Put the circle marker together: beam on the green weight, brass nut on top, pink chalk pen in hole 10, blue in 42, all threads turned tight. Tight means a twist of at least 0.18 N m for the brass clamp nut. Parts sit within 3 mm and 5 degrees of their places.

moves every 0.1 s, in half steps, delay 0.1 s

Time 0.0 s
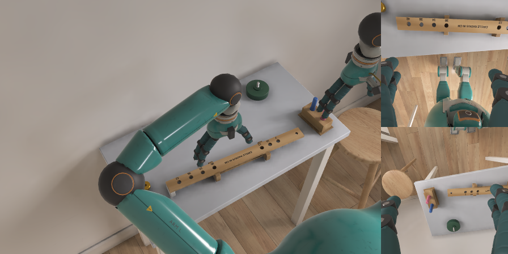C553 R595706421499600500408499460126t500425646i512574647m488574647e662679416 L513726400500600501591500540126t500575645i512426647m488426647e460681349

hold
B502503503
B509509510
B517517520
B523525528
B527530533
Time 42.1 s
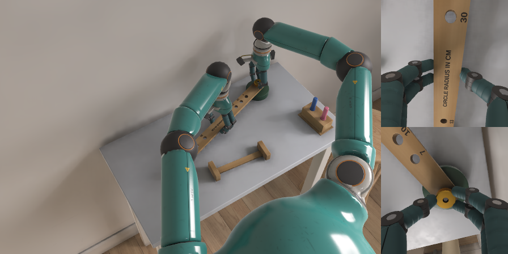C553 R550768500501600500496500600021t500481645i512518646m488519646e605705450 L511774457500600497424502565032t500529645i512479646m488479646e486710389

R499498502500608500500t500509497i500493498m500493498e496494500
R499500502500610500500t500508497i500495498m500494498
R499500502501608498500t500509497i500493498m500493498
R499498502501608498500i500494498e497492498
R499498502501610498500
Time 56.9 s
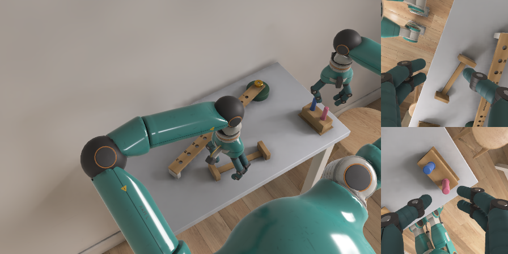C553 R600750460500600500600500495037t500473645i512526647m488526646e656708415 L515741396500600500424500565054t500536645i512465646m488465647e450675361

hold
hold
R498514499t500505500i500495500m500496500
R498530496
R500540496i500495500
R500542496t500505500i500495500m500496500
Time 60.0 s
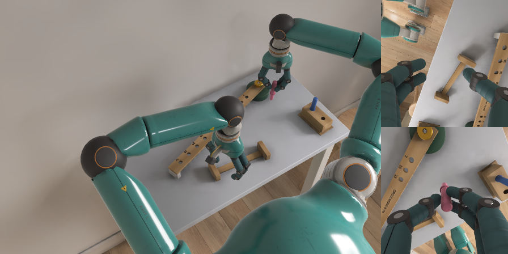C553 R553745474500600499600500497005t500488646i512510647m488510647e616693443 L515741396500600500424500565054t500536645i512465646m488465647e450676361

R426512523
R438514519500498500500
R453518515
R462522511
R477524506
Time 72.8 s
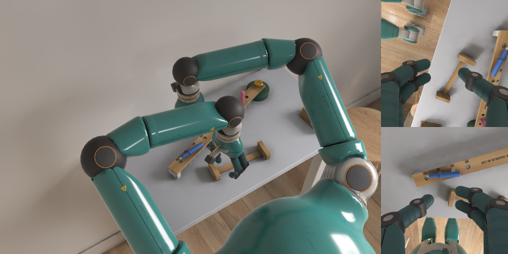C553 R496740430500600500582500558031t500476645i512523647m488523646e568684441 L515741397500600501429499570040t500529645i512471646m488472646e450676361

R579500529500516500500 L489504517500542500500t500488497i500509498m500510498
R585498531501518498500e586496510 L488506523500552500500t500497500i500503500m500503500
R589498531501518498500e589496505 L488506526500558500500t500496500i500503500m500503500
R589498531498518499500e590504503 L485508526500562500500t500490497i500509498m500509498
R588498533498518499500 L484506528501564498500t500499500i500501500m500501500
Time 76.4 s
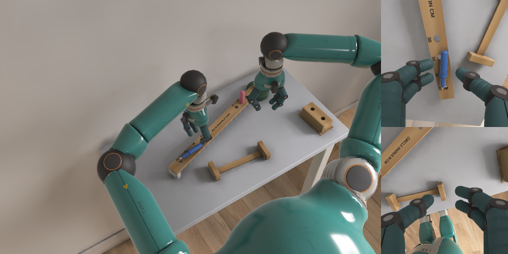C553 R549740448500600500597500524031t500476645i512523647m488523646e621691440 L494758434500600499561499421029t500524645i512478647m488478647e448711376

L498544496496502507500t500496500i500505500m500505500
L498544496494502506500t500496500i500505500m500505500
L499538497t500496500i500505500m500505500
L500526500499500502500t500496500i500505500m500505500
L500516500t500496500i500505500m500505500
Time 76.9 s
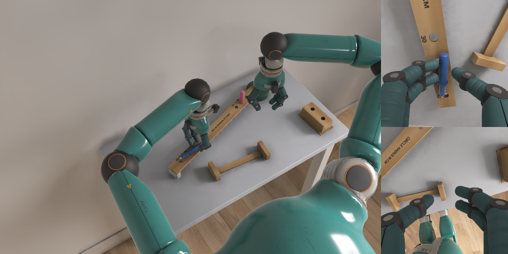C553 R549740448500600500597500524031t500476645i512523647m488523646e621691440 L494769433495600495561499420016t500518645i512485647m488485647e449716378

L500508500t500496500i500505500m500505500
Lt500496500i500505500m500501500
L500502500t500499499i500501499m500502499
Lt500496498i500503498m500504498
Lt500495498i500504498m500505498
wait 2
L500490500e499486497
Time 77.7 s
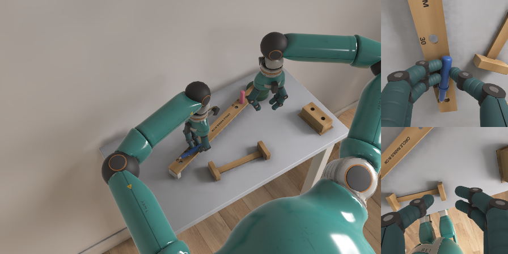C553 R549740448500600500597500524031t500476645i512523647m488523646e621691440 L494771433495600495561499420009t500515645i512489646m488488646e449716378

L498480499
L498478499506498494500
L498480499512496489500
L493478496518496479500
L491474492526496471500
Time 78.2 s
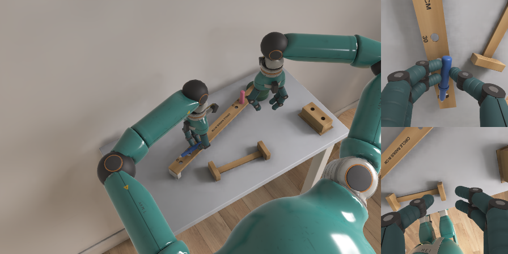C553 R549740448500600500597500524031t500476645i512523647m488523646e621691440 L493766433501600501562500421009t500515645i512489647m488488646e443714373

L484472488530494465500
L480470483533492459500
L477472480536492459500
L477476480535492461500
L476478478535492461500
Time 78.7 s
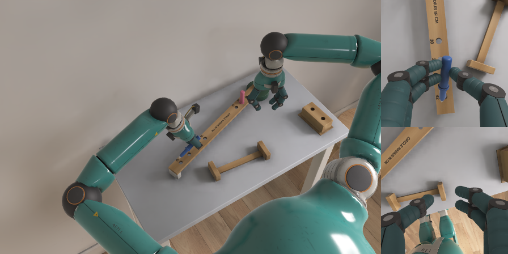C553 R549740448500600500597500524031t500476645i512523647m488523646e621691440 L490759430530591529566502425009t500515645i512489647m488488646e426720356

L475480477536494459500
L475482477536494459500
L475484477536494459500e470542395
L475484477536492459500
L475488477536492459500
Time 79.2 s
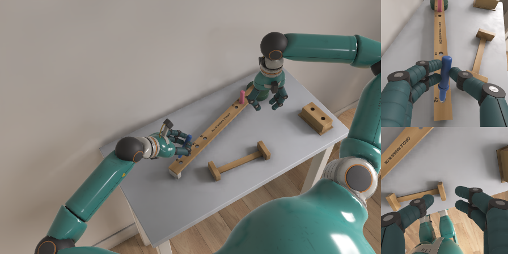C553 R549740448500600499597500524031t500476645i512523647m488523646e621691440 L483752423558555560572500430009t500515645i512489647m488488646e412735322

L474496478535494461500
L472506480534494462500
L481514485529494466500
L490520494523494475500
L494520498515496484500
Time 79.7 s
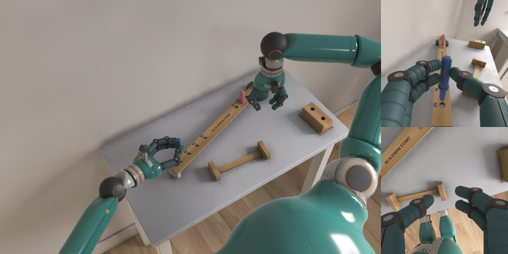C553 R549740448500600500597500524031t500476645i512523647m488523646e621691440 L478752418566514574575495434009t500515645i512489647m488488646e416758305

L498518499508498491500
L500510500
hold
hold
hold
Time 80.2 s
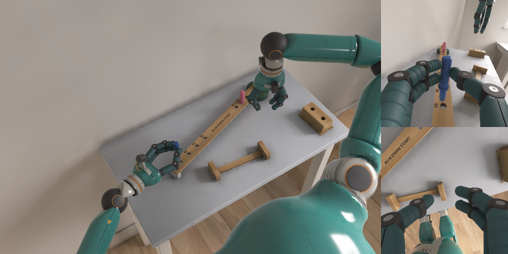C553 R549740448500600500597500524031t500476645i512523647m488523646e621691440 L477755418566506575575495435009t500515645i512489647m488488646e419764303

hold
L504504498
L509510497
L507520497
L503526499
L499530502
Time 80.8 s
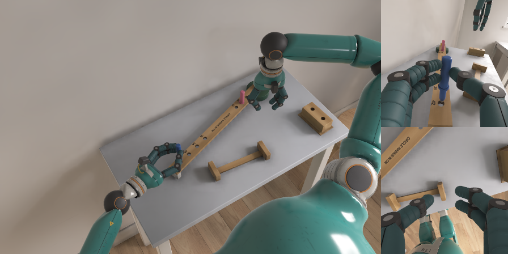C553 R549740448500600500597500524031t500476645i512523647m488523646e621691440 L479758418566506575575495435009t500515645i512489647m488488646e420765303

L500534500
L500532500
L499528502
L500522500e507510497
L498514499e504504498
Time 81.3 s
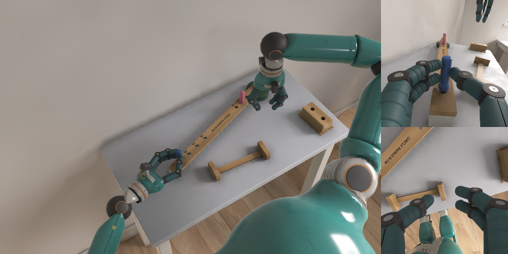C553 R549740448500600500597500524031t500476645i512523647m488523646e621691440 L479767418566506575575495434009t500515645i512489647m488488646e424772302

L498508499e501502498
hold
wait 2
Lt500497499i500502499m500502499
Lt500501500i500501500m500501500
Lt500502500i500498500m500498500
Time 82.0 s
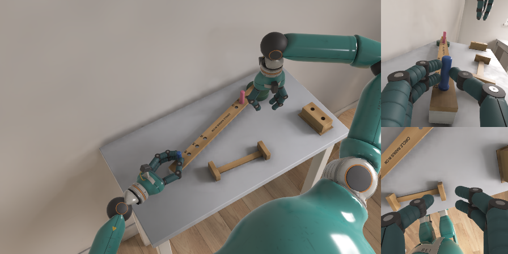C553 R549740448500600500597500524031t500476645i512523647m488523646e621691440 L478768418566506575575495434010t500515645i512489647m488488646e424772301

Lt500503500i500497500m500497500
Lt500503500i500495500m500496500
Lt500507500i500490500m500491500
Lt500514500i500483500m500484500
Lt500512500i500486500
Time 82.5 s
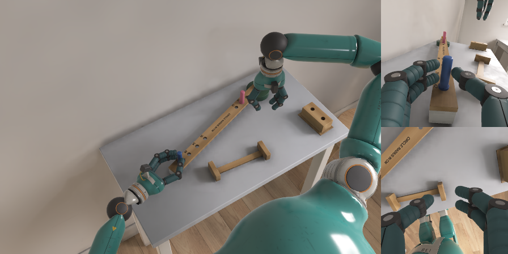C553 R549740448500600500597500524031t500476645i512523647m488523646e621691440 L478768418566506575575495434022t500521645i512482647m488482647e424772301

hold
hold
hold
hold
L497500498
L492498490
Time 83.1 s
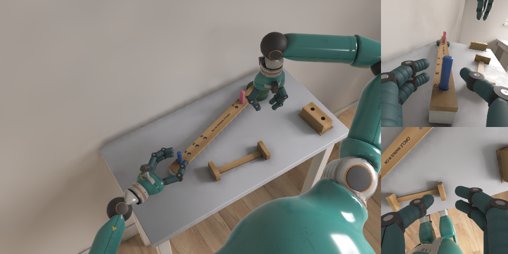C553 R549740448500600500597500524031t500476645i512523647m488523646e621691440 L478768418566506575575495434044t500532646i512470647m488470647e424772301

L486496481
L477494473
L471488467
L469474466
L473460468
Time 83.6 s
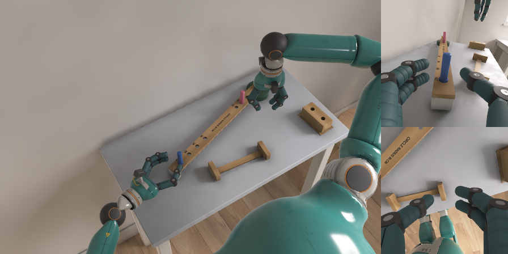C553 R549740448500600500597500524031t500476645i512523647m488523646e621691440 L473765411566507575575494435044t500532646i512470647m488470647e423770293

L478452474
L484454478
L487458482
L488464485e490474489
L490472489e492478490
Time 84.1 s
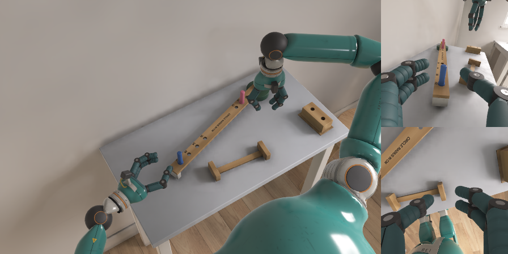C553 R549740448500600500597500524031t500476645i512523647m488523646e621691440 L467753405566506575575494435044t500532646i512470647m488470647e420763287

L493482493
hold
L500498500
hold
hold
